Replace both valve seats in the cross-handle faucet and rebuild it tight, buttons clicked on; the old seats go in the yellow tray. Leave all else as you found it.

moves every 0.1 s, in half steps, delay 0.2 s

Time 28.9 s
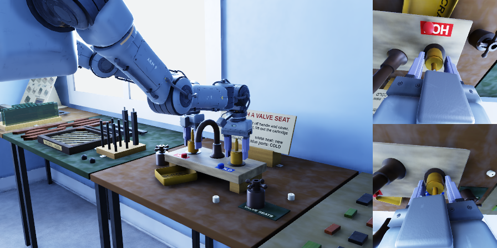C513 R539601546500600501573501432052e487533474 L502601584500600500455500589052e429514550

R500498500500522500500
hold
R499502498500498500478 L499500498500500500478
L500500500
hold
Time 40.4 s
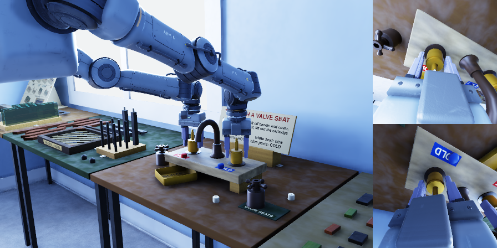C513 R539601546500600500404500526052e504514477 L502601584500600500582500442052e431525536

R500500500500610500500 L500500500500608500500
R500502500500610500500 L500500500499608498500
R500500500500610500500 L500500500499610498500
R500500500500610500500e471540488 L500500500500610500500
R500500500498610501500 L500500500500608500500
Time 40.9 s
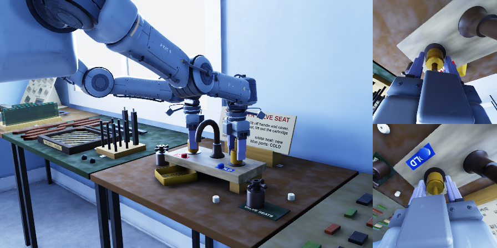C513 R539601546500600500484499599052e499526472 L502601583500600500482500402052e424531539

R498500501498608501500 L500500500500608500500
R501500502499608498500 L501500502500608500500
R500502500499610498500 L500500500500610500500e503482523
R500500500499610498500 L500500500497610499500
R500500500500608500500 L500500500498608501500
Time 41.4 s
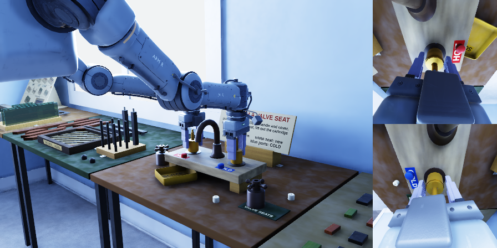C513 R539601546500600500577500563052e492533471 L502601584500600501406500467052e424527544

R501498502500608500500 L503498501500608500500
R500500500500608500500 L502500499500610500500e511468515
R499502498499608498500 L497500499500610500500
R499502498499610498500 L497500499500608500500
R501498502500610500500 L501498502500608500500
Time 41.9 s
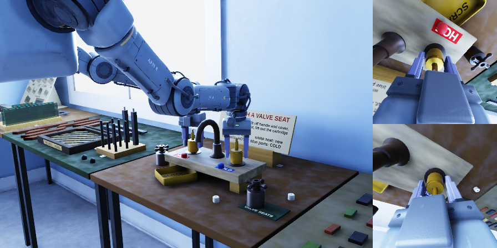C513 R539601546500600500594501465052e487534473 L502601584500600500424500565052e427518550

R503498501500598500500 L501498502498598501500e510480502
R502500499500558500500 L500500500498558501500
L499502498500520500500
hold
R500500500500498500478 L502498499500500500478
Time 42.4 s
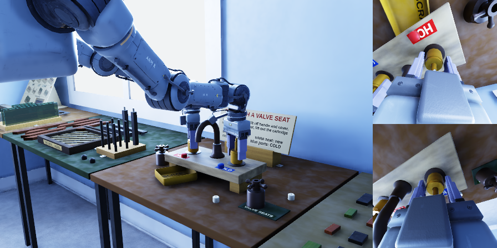C513 R539601546500600501541501409052e486531476 L502601584500600500492500600052e430513551

R500500500
L500500500
hold
hold
hold
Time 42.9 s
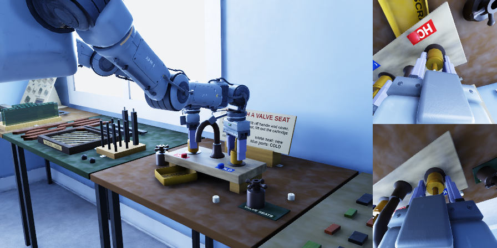C513 R539601546500600501542501409042e486531476 L502601583500600500492500600041e430513550

R500500500500490500500 L500500500500488500500
R500500500500450500500 L500500500500448500500
R500498500500410500500 L500500500500410500500
R501498502499392498500 L501500502500394500500e482536493
R501498502499388498500 L501500502500390500500
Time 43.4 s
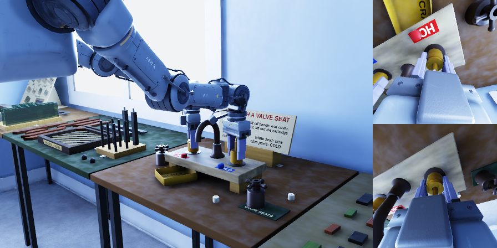C513 R539601546500600500564501423041e487533474 L502601583500600500466500594041e429515550

R501498502499390498500 L501500502500388500500
R501498502499390498500 L501500502502390499500
R501498502500390500500 L499500503502390499500
R501498502500390500500 L499500503500390500500
R501498502502390499500 L499500503500390500500
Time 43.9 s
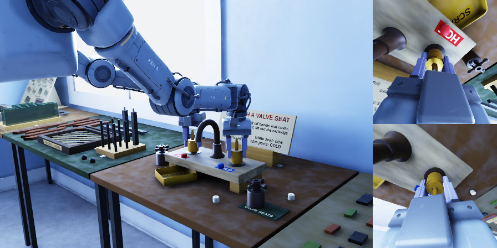C513 R539601546499600500599501516041e491534471 L502601583500600500402500519041e424526545

R501498502502390499500 L499500503500390500500
R501498502502390499500 L499500503500390500500
R501498502502390499500 L499500503500390500500
R501498502502390499500 L499500503500390500500
R500498500502390499500 L496500502500390500500
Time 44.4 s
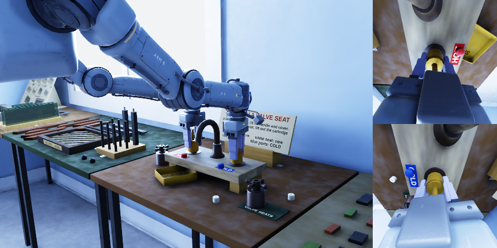C513 R539601546500600500535500594041e497527472 L502601583500600500435500424041e424531540

R500498500502392499500e521468508 L496500502500392500500
R500498500500392500500 L496500502500392500500
R500498500500390500500e512468512 L496500502500390500500e526476489
R500498500500390500500 L498500501500390500500
R500498500500392500500 L498500501500390500500
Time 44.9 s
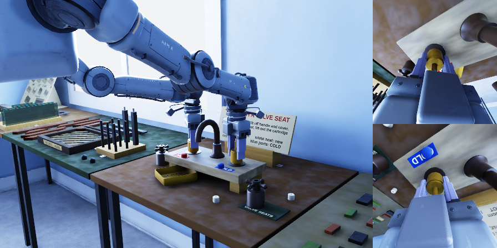C513 R539601546500600500436500577041e503518475 L502601583500600500533500406041e429528536

R500498500500402500500 L498500501500402500500
R500498500500440500500 L498500501500442500500
hold
L498500501500498500500
hold
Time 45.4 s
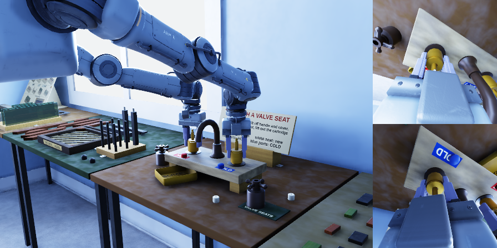C513 R539601546500600500400500509041e503513477 L502601583500600500590500457041e433521535

hold
hold
hold
hold
R500500500500502500511 L500500500500502500511
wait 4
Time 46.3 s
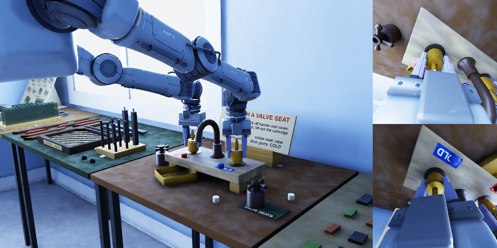C513 R539601546500600500400500510041e503513477 L502601584500600500591500458049e433521536

hold
R500500500500504500500 L500500500500506500500
R500500500500542500500 L500500500500542500500
R500500500500586500500 L498500501500586500500
R500500500500606500500 L497500499500606500500
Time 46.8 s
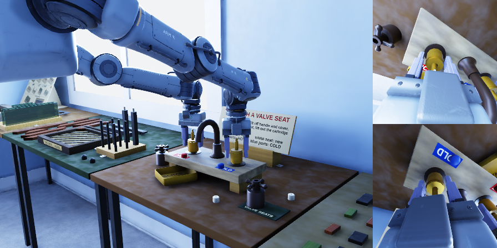C513 R539601546500600500401500515052e503513477 L502601584500600500588500452052e433522535

R500500500500608500500 L499502498500610500500
R500500500500610500500e490538482 L502500499500610500500
R500500500500610500500 L501500502500610500500
R498500501500610500500 L498500501500608500500
R501500502500610500500 L500500500499608498500
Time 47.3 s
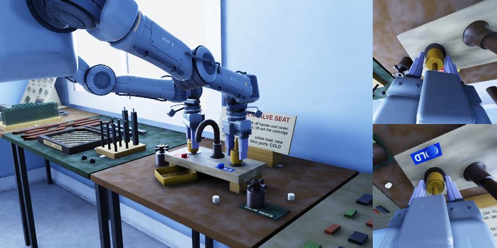C513 R539601546500600500460500591052e501521473 L502601583500600500506500400052e426530537

R500500500500610500500 L500500500499610498500
R500500500499608498500 L500500500500610500500
R498500501499608498500 L500500500500608500500
R500500500500610500500 L501500502500608500500
R500500500500610500500 L500500500500608500500
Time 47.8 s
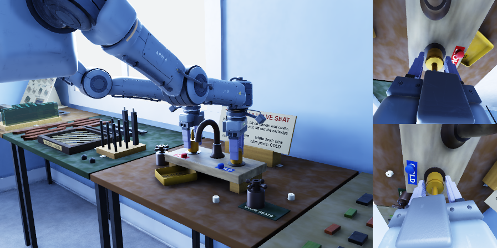C513 R539600546500600500550500587052e497529471 L502601583500600500423500436052e424531541

R500500500500608500500 L500500500498608501500e507474521
R500500500500608500500 L500500500498610501500
R500500500499610498500 L502498499500610500500
R501500502499610498500 L502498499500610500500
R500502500500608500500 L500500500500608500500
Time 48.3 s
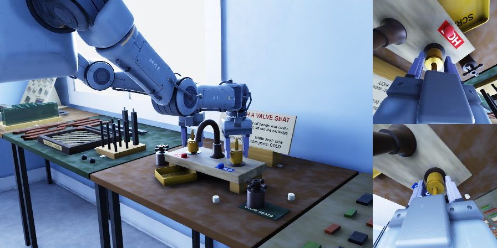C513 R539600546499600500599501489052e489534471 L502601584500600500410500544052e426522548

R502500499500608500500 L498500501498608501500
R500500500500604500500 L500500500498604501500
R499498503500568500500 L502498499499568498500
L500500500499526498500
R501500497
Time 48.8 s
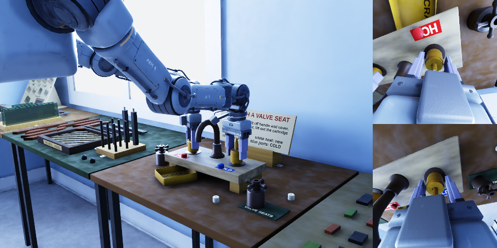C513 R539600546500600501551501414052e487533474 L502601584500600500481500598052e430513551

R502500499499500498478 L500500500500498500478
hold
hold
hold
hold
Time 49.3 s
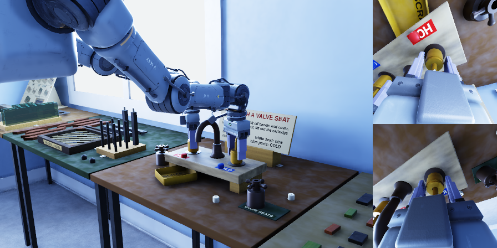C513 R539601546500600500541500409051e486533474 L502601584500600500492500600051e430513551

hold
R500500500500494500500 L501500502500496500500
R500500500500460500500 L501500502500458500500e495512498
R500500500500418500500 L501500502500414500500
R500500500500398500500 L501500502500394500500
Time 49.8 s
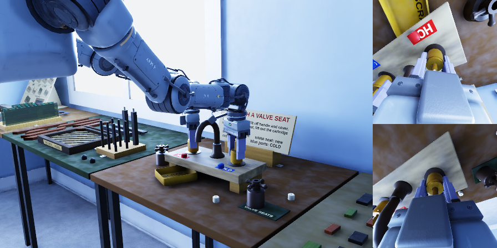C513 R539601546500600500546500411041e487533474 L502601583500600500487500599041e429514551

R500500500500396500500 L501500502500390500500e485536489
R500500500500394500500 L501500502500388500500
R500500500500394500500 L501500502500388500500
R500500500500394500500 L499500503500388500500
R500500500500394500500 L499498503500388500500
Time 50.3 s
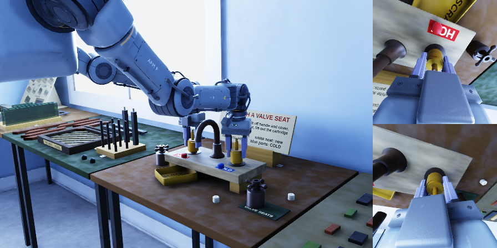C513 R539600546500600500599500486041e490534471 L502601583500600500410500543041e425523547

R500500500500394500500e517488499 L499498503500388500500
R502500499500394500500 L499498503500390500500
R502500499500394500500 L499498503500390500500
R502500499499394498500 L497498503500390500500
R502500499499396498500 L497498503500390500500
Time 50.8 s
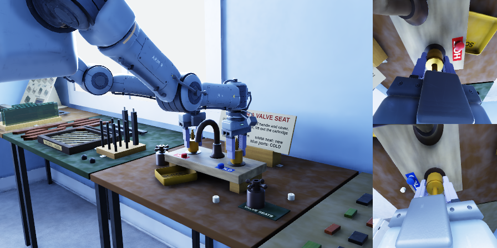C513 R539600546500600500572500569041e494531471 L502601583500600500412500452041e424529542

R500500500500400500500 L497498503500390500500
R500500500500436500500 L496498502500390500500
R500500500500476500500 L496498502500390500500
L496498502500390500500e522482486
L496498502500390500500
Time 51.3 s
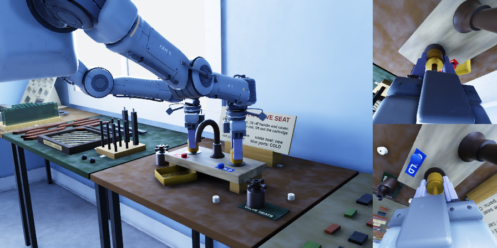C513 R539600546500600500493500600041e500523473 L502601583500600500508500400041e426530537

L496498502500390500500
L498498501500394500500
R501496502 L498496501500432500500
R501492502 L498492501501476502500
R500490500 L498492501
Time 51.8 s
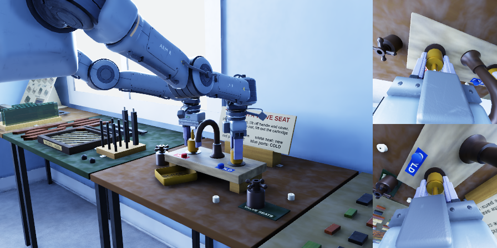C513 R539600546500600500492500600041e501523473 L502600584501600500588499453041e432523535

R500490500 L500490500
R500494500
L500496500
hold
hold
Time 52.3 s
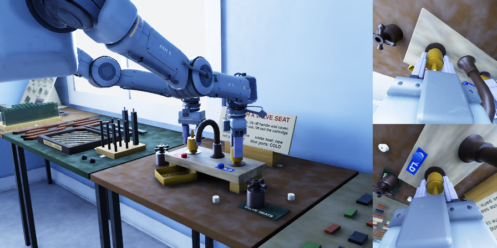C513 R539599546500600500492500600041e501523472 L502599583500600500590500457041e433523535

hold
Le496508500
Le487518501
Le482522503
L503498501e482522503
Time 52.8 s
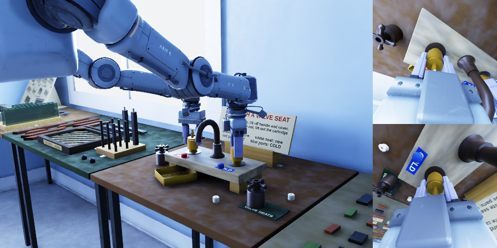C513 R539599546500600500492500600041e501523472 L502599583500600500590500457041e431525535

R501484502500506500500 L502486499499502498500e482522503
R500466500500516500500e492510497 L500470500499504498500e486518502
R501446502500526500500e487514499 L501450502500506500500e490510502
R500438500498532501500 L501436502500510500500
R501430502500534500500 L501432502500510500500
